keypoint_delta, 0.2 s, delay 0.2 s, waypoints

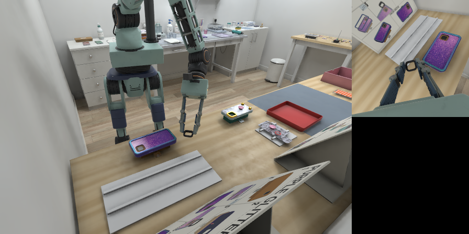R 53 408 527, -15 72 -68, -97 3 24, 35. Camera 498, 1 57 83, 100 -1 0

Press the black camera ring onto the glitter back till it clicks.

R477497478439500507467499528
